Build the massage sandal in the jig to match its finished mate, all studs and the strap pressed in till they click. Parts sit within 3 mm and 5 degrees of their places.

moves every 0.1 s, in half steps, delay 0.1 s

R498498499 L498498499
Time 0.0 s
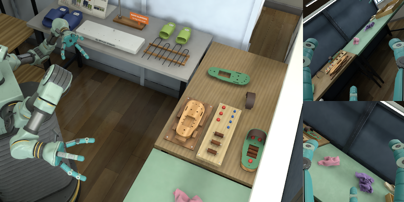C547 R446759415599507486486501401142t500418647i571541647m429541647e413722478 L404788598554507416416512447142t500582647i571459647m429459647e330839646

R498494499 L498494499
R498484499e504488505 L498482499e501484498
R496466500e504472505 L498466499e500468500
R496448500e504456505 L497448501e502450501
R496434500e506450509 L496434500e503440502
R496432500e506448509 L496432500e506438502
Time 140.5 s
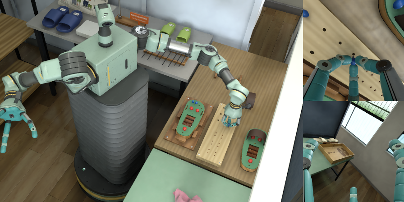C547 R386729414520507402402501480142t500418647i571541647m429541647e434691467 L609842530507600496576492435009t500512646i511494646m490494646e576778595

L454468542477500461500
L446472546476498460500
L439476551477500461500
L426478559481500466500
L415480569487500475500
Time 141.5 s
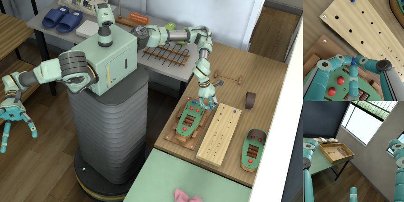C547 R386729415519507402402501481142t500418647i571541647m429541647e435691467 L583835553529594485571468438009t500512646i511494646m490494646e572777632

L450506544522500543500
L456510538521500542500
L462512533520500539500
L474510521513500528500
hold
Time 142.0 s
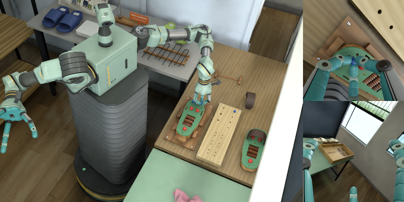C547 R386729415520507402402501480142t500418647i571541647m429541647e435691467 L574838562501600499576499435009t500512646i511494646m490494646e572776633

hold
L496498502502500501500
hold
hold
hold
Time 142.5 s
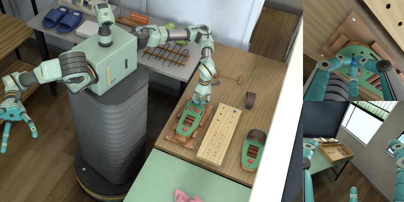C547 R386729415519507402402501480142t500418647i571541647m429541647e435691467 L574838562500600500576500435009t500512646i511494646m490494646e572776632

L499506502
L501514503
L501520503501500498500
L501522503
L499522502i494505497m506503497
L497520501
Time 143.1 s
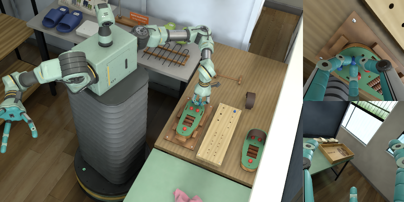C547 R386729415519507402402501480142t500418647i571541647m429541647e435691467 L574842562500600500576500435009t500512646i511494646m490494646e572778632

L497514501
hold
hold
hold
Lt500497499i497502498m503501499
Lt500499500i499500500m500501500
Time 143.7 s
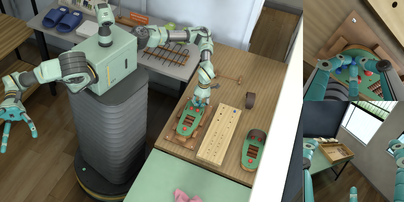C547 R386729415519507402402501481142t500418647i571541647m429541647e435691467 L574844562500600500576500435009t500512646i512494647m490494646e572779632

Lt500502500i501499500m499499500
Lt500503500i503499500m498499500
Lt500504500i503498500m497498500
Lt500503500
hold
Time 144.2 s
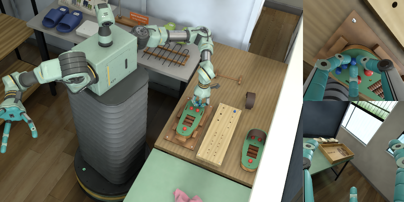C547 R386729415519507402402501480142t500418647i571541647m429541647e435691467 L574844562500600500576500435015t500516647i514493647m487493647e572779632

hold
Lm499499500
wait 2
L499482502498500499500t500502500i501499500m498499500
L502470501496502495500
L512464500493506486500
L521470501489508474500
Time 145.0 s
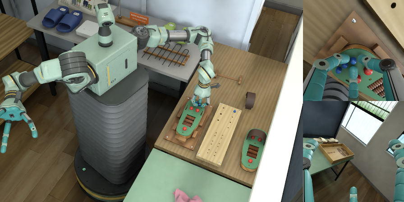C547 R386729415519507402402501480142t500418647i571541647m429541647e435691467 L574841562503600499575497434021t500519647i516491647m484491647e572778633

L532478502485510464500
L539482502486510460500
L549486498487512458500
L559488498488512459500
L577492495492514464500
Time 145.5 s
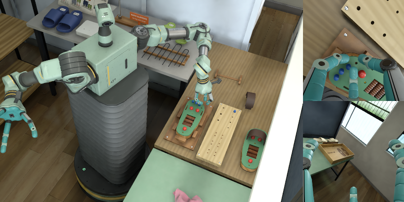C547 R386729415519507402402501481142t500418647i571541647m429541647e435691467 L582838562525596490568475431022t500519647i516491647m484491647e570776638

L595494497497514472500
L612500496502514482500
L622504496508516491500
L624510492512518500500
L620514492514518504500
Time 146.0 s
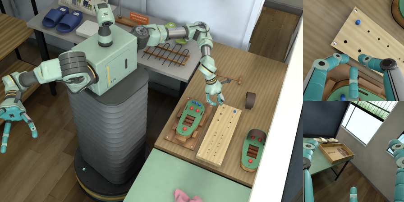C547 R386729415520507402402501480142t500418647i571541647m429541647e435691467 L603838560538591486556465425022t500519647i516491647m484491647e570777637

L597520494511518502500
L573522497507516497500
L540516500
L519508500
hold
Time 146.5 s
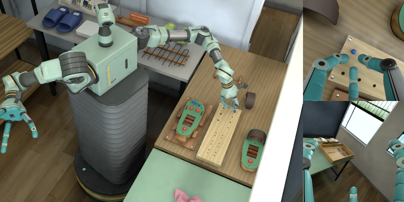C547 R386729415520507402402501480142t500418647i571541647m429541647e434691467 L621842559536592488547470417022t500519647i516491647m484491647e572778631

L500498500501500498500
hold
hold
hold
L503502499504500512500
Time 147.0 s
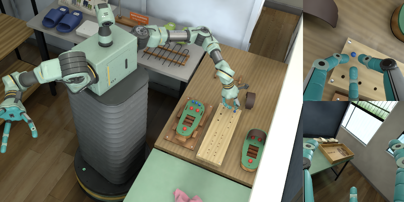C547 R386729415519507402402501481142t500418647i571541647m429541647e435691467 L621842559537592488547471417022t500519647i516491647m484491647e572778631

L508508498508500524500
L515512495513500539500
L517516492514500545500
L517516492516500546500
L514516493515500543500
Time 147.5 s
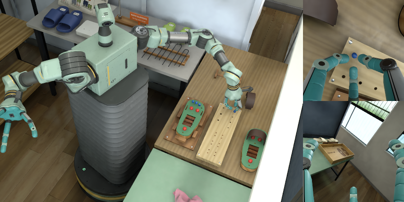C547 R386729415519507402402501480142t500418647i571541647m429541647e435691467 L623846559514599496552489415022t500519647i516491647m484491647e575777619

L508520495511500531500
L504526498
L500522500501500506500
hold
hold
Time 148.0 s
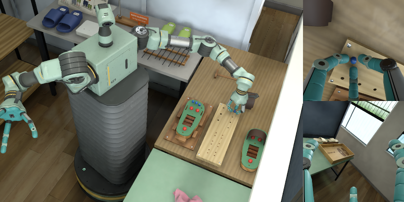C547 R386729415520507402402501480142t500418647i571541647m429541647e434691467 L624850558500600500552500415021t500519647i516491647m484491647e576778609

hold
Lt500496500i496502500m504502500
Lt500495500
Lt500495500i495503500m504502500
Lt500495500i495503500m504503500
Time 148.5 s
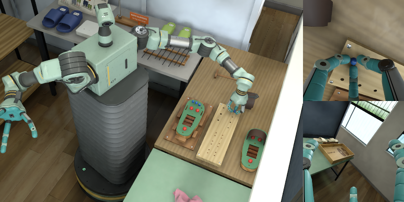C547 R386729415519507402402501481142t500418647i571541647m429541647e434691467 L624850558500600500552500415014t500514647i513493647m487492647e576779608

Lt500495500i496503500m504503500
Lt500497500i499500500m504503500
Lt500498498i496502498m503502498
Lt500495496i492505495m507504495
hold
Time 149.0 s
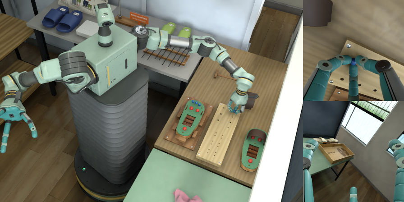C547 R386729415519507402402501481142t500418647i571541647m429541647e435691467 L624850558500600500552500415009t500512646i510494646m489494646e576779608

hold
Lt500495498m506503497
Li494504497
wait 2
L497486501
L497474501
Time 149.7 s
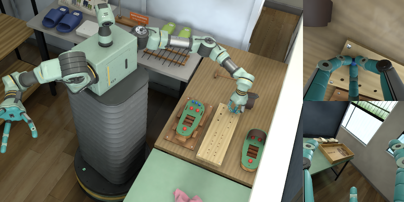C547 R386729415520507402402501480142t500418647i571541647m429541647e434691467 L624850558500600500552500415009t500512646i510494646m489494646e576779608

L499462502
L496456502499500497500
L484456502496500488500
L467458503492500476500
L452464505488500464500
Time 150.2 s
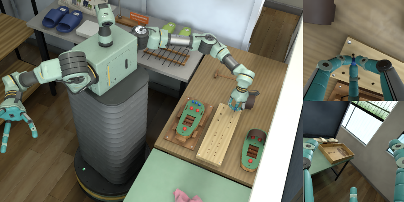C547 R386729415519507402402501480142t500418647i571541647m429541647e434691467 L622842558508600498552494415009t500512646i510494646m489494646e576775614

L441468502485500457500
L432474501483500456500
L423476501482500458500
L407478500482502465500
L393480500485502476500
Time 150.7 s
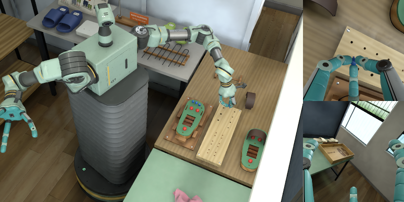C547 R386729415519507402402501481142t500418647i571541647m429541647e435691467 L609837558536592487547470417009t500512646i510494646m489494646e572775633

L384482499491502492500e490492530
L384488499497500508500
L396492499506500523500
L410498499512500536500
L426502497518500542500
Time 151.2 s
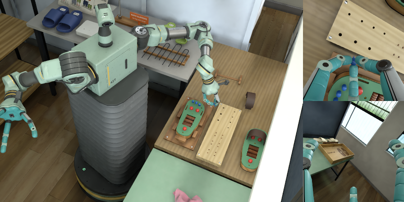C547 R386729415519507402402501481142t500418647i571541647m429541647e435692467 L589835558530594487548473417009t500512646i510494646m489494646e571774636

L436506496520500546500
L444508497519500544500
L452512497517500540500
L467508500511500526500
hold
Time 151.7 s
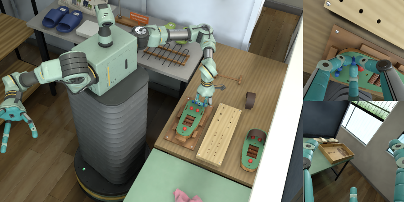C547 R386729415520507402402501480142t500418647i571541647m429541647e435692467 L577838557502600499553498415009t500512646i510494646m489494646e574774628

hold
hold
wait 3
L499506502502500501500
L501516503
L501522503
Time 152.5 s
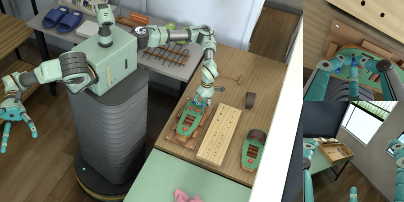C547 R386729415519507402402501481142t500418647i571541647m429541647e435692467 L577839558500600500553500415009t500512646i510494646m489494646e574774627

L501522503
L499520502
L499520502
L499516502
hold
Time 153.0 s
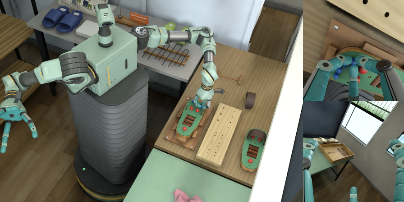C547 R386729415519507402402501480142t500418647i571541647m429541647e435692467 L577843558500600501553501415009t500512646i510494646m489494646e574776627

hold
hold
Lt500497499i496502498m503501499
Lt500500499i499500500m501500500
Lt500502500i501499500m499499500
Lt500503500i503499500m498499500
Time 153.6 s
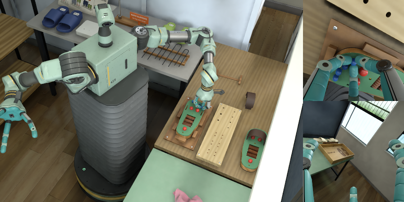C547 R386729415519507402402501481142t500418647i571541647m429541647e435692467 L577844558500600501553501415011t500513646i511493647m488493647e574777627

Lt500503500i503499500m497498500
hold
Li502499500m499499500
Li502498500
hold
Li501499500
hold
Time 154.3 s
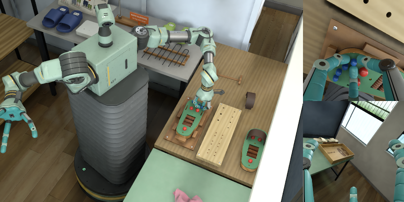C547 R386729415519507402402501480142t500418647i571541647m429541647e435692467 L577844558500600501553501415017t500516646i515491646m486492646e574777627

hold
L497484501
L497472501t500497500i497502500m503502500
L498466499i496502500m504502500
L497470498t500496500i496502500
Lt500496500i496503500m504502500
L497492498i496503500m504502500
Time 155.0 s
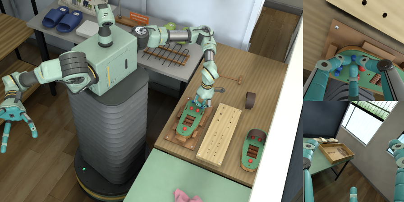C547 R386729415519507402402501481142t500418647i571541647m429541647e435692467 L577840557500600500553500415009t500512646i511493646m490494646e574774627

L498508499t500496500i496503500m504502500
L500522500t500496501i496502500m504503500
L499534502i496502500m504503500
L499536502t500496500i496502500m504502500
L496528502t500494496i492505495m508505495
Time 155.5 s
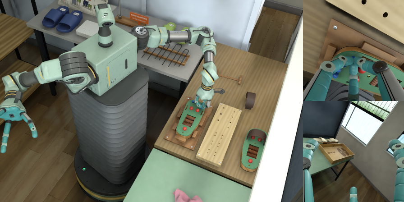C547 R385729415520507402402501480142t500418647i571541647m429541647e435692467 L577842557500600500553500415000t500508647i508496647m493496647e574776627

hold
L499526502
hold
hold
hold
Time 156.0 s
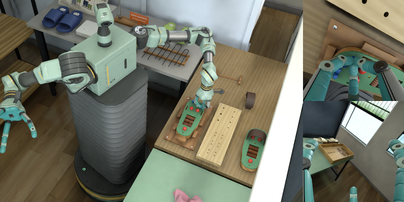C547 R385729415520507402402501480142t500418647i571541647m429541647e435692466 L577843557500600500553500415001t500508646i508496646m493496646e574776627

L499504502
L497488505
L489480517
L482478529t500495498
L479490532
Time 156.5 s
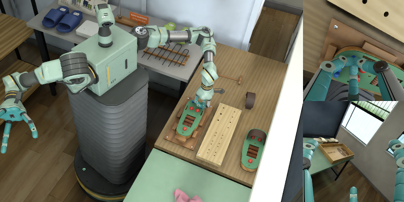C547 R386729414519507402402500480142t500418647i571541647m429541647e435692466 L576841559500600501553501415000t500508646i507497646m494497646e574775628

L481508526t500494497i491504495m508505495
L489526514t500493497i490505495m509505495
L494534506t500492496i489506494m510506494
L499532502t500495498i493503497m507503497
Lm507503497
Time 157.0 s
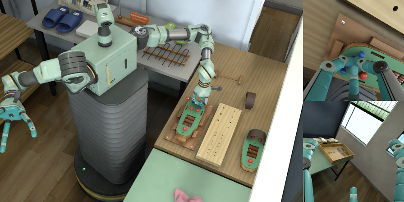C547 R385729415520507402402501480142t500418647i571541647m429541647e435692466 L574842562501600500553500415000t500508646i507498645m494498645e572776632

L499530502t500497499i495501499m504501499
Li495501499
Lt500497498
hold
L498520503
L498504503
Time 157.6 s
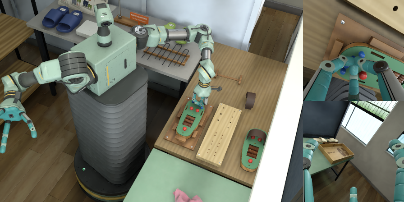C547 R385729415520507402402501480142t500418647i571541647m429541647e436692466 L574842562500600500553500415000t500508646i507498645m494497645e573776631

L492490509t500497499m503501499
L480484520
L473486528m504501498
L475500524
L482518517
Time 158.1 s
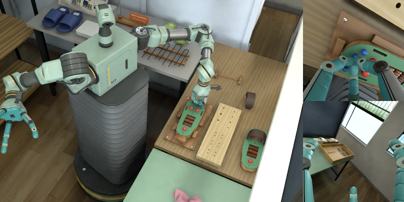C547 R386729415519507402402500481142t500418647i571541647m429541647e435692467 L571840565500600501553500415000t500508646i507497647m494496646e572775635

L491532506
L499532502
Lt500495497i492503496m507503496
hold
Lt500495498i492504496m508504497
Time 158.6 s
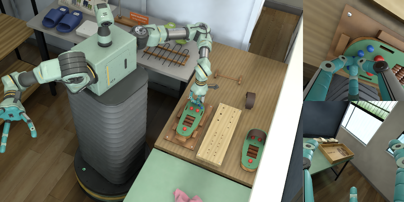C547 R385729415520507402402501480142t500418647i571541647m429541647e435692466 L570842565500600500553500415000t500508646i508496646m493496646e571776635

hold
hold
L499506502
L498490503
L485480509
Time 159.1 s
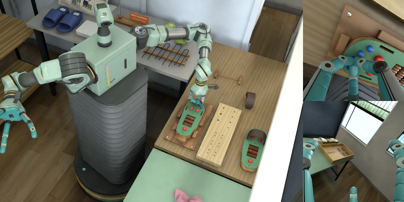C547 R385729415519507402402501481142t500418647i571541647m429541647e436692466 L570842565500600501553501415000t500507646i508496646m494496646e571776635

L470478517
L466490516m507504496
L472510513t500494497i491504495m508505495
L484528506t500493496i490505494m509506494
L493534503t500492496i489506494m510506494
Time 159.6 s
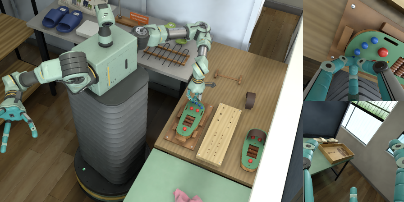C547 R385729415519507402402501481142t500418647i571541647m429541647e435692467 L565841568500600500553500415000t500508646i507497646m495497645e570776637

L499532502t500495497i493503496m506503497
hold
hold
Lt500495498
hold
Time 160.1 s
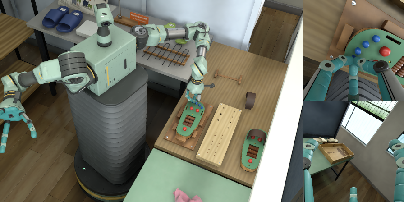C547 R385729415520507402402501480142t500418647i571541647m429541647e436692466 L565842568500600500553500415000t500507646i508497646m495497644e570776637

hold
L503504502
L500486496
L493478470
L484478440
L477488428
L479504436t500494497i491505496m507505496
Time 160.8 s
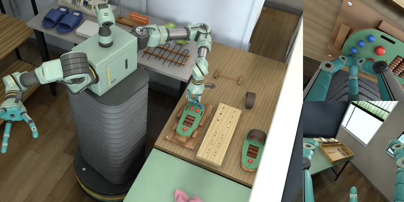C547 R386728415519507402402500481142t500418647i571541647m429541647e435692467 L564840562500600501553501415000t500507646i507496646m494496646e573776630

L486522460i490505495m509505495
L493532481t500493496i489506494m510506494
L498528496t500492496i488506493m511506494
Lt500495497i491504495m506505496
Lt500496498i492504496m505505497
